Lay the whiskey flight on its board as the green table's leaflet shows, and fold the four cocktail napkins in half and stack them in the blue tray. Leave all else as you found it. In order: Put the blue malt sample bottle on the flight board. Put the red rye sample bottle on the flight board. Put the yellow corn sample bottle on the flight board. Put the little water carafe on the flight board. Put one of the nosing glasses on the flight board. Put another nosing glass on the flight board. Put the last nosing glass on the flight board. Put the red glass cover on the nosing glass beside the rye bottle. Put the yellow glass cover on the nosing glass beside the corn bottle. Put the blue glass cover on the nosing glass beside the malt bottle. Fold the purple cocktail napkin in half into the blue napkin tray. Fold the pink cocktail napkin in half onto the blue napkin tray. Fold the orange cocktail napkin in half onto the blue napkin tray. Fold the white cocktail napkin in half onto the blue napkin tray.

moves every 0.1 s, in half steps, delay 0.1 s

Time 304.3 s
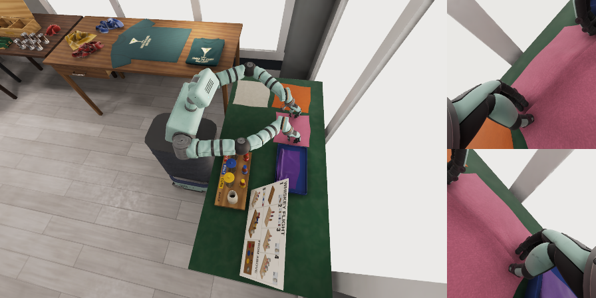C561 R597779419498600500598502479016t513524605i518555606m503552606e513726381 L607779467499600500402499520013t513475604i518449606m504449605e532725525

R491502501t500505500i500492499m500494500 L491502501t500496500i500506500m500505500
R489502500t500505500i500497499m500494500 L491502501t500496500i500506500m500505500
Rt500506500m500494500 L491502501t500496500m500505500
R492502499t500506499m500494499 L490502502t499495500i500502499m500505500
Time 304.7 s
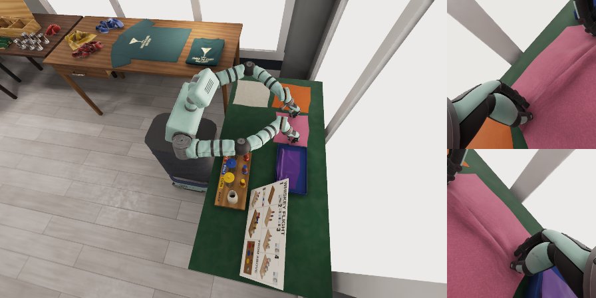C561 R596779420498600500598502479006t513530605i518551606m503545606e513725380 L606779467499600500402499520004t513471605i518453607m504455606e532725526

R491502501t500507499m500493499 Lt499495500m500506500
Rt500506500m500499499 L494502500t499495500m500506500
Lt500494499
Rt500506500 Lt500493499m500501499
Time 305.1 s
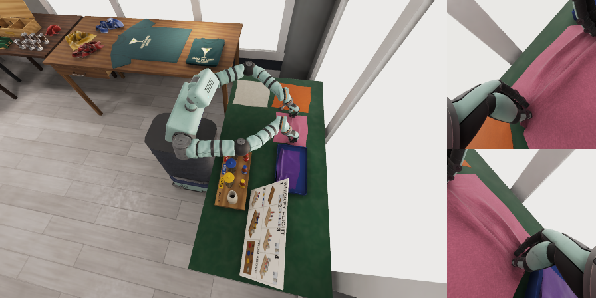C561 R595779420498600500598502479000t513535605i518551605m503542605e513725380 L605779467499600500402499520000t513469605i518453606m503459607e531724527

Rt500505498i500497499m501498499 Lt500494498i499504499m500504498
Rt501510496i499493498m501495499 Lt501488496i499509497m500506497
Rt501517493i499488496m501492497 Lt501482493i499513495m501508496
Rt502516493m500492497 Lt501481492i499512495m501508496
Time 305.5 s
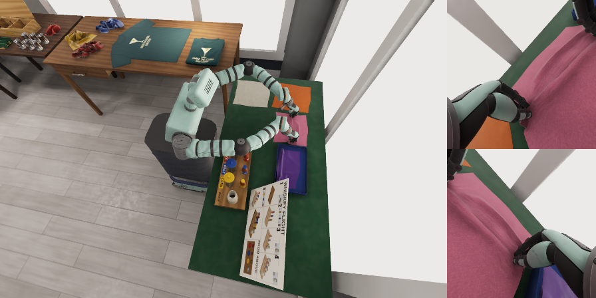C561 R595779420498600500598502479000t513540604i517547605m504540605e513725380 L605779467499600500402499520000t514467605i518455605m503460606e531725527

hold
hold
Rt502514494
hold
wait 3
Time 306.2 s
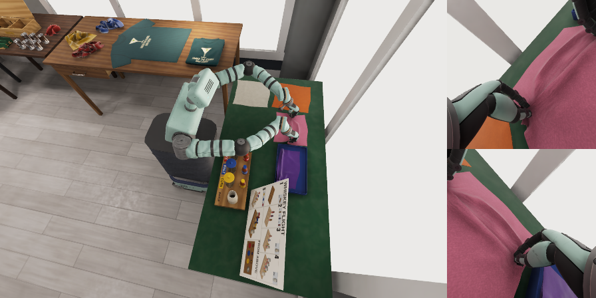C561 R595779420498600500598502479000t512542603i517547605m503537604e513725380 L605779467498600500402498520000t514466605i518455605m502462605e531725527

R496496498 L498500499
R496494498 L498498499
R496490498501500498500 L497492501
R496486498 L497486501
R497482497 L496484498501502498500
R494480498501500498500 L496482498
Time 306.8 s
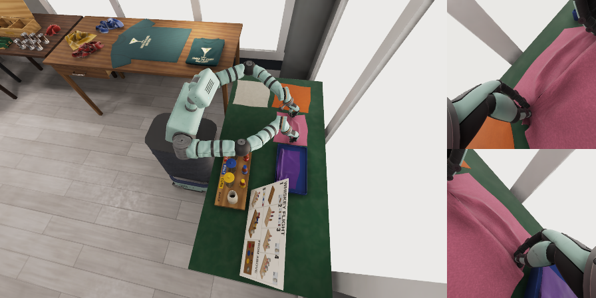C561 R596777420499600500598501479000t513542603i518547605m503537604e513724379 L605777468498600500402498520000t514466605i518455605m502462605e531724527

R494482498 L496482498
R496486498499500497500t502510495i500492497m501500499 L498484499
R496490498 L498488499
R496492498t501503498i500496499m501502500 L498492499
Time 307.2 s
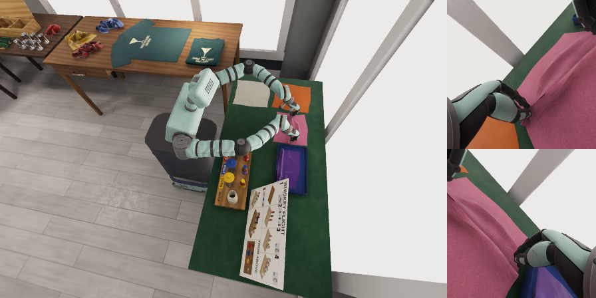C561 R595775420500600500598500479000t513542603i518548605m503537604e513723378 L605775468499600500402499521000t514466605i518455605m502462605e531723527

Rt500498500i500499500m500502501 L496494498
Rm500502501
hold
hold
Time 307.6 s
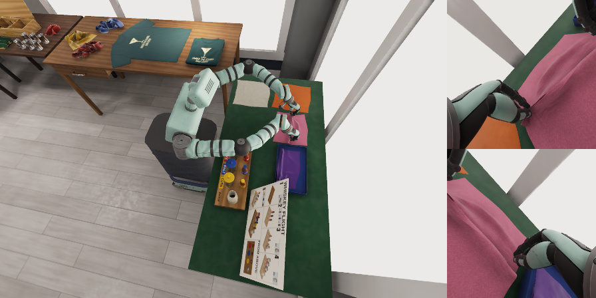C561 R595774420500600500598500479000t514540603i519548605m504539604e513722378 L605774468499600500402499521000t514466605i518455605m502462605e531722527

Rt499499500m500502501
Rt499495500i499499500m500505501
R496496500t499491501i499500500m500508501
Rt498490501m500509501
Rt498493501
Rt499497500
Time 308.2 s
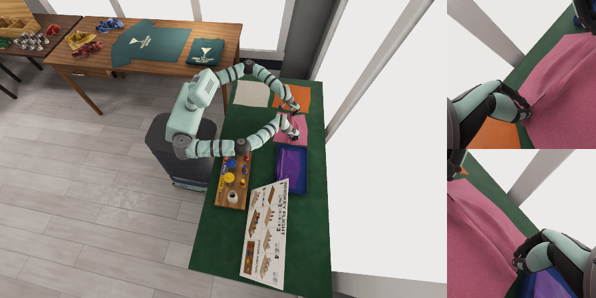C561 R595774420500600500598500479003t512532604i518548605m504547605e513722378 L605774468499600500402499521000t514466605i518455605m502462605e531722527

Rt500495500i500504500m500505500
R494498498t501497501
R494498500t501495501i500505500m500506501
R494496500t501495500i500505500m500505501 L498496499501500498500
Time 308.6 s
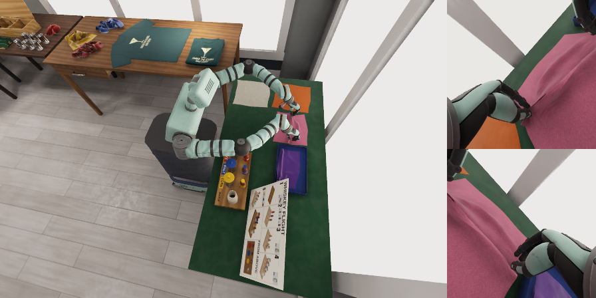C561 R595774420500600500598500479012t512527605i518551605m504552605e513722378 L605774468499600500402499521000t514466605i518455605m502462605e531722527

R494496500t500495500i500505500m500505500
R494496500t500493500i500507500m500506500
R494496500t500497500i500503500m500503500
Rt500493500i500507500m500507500
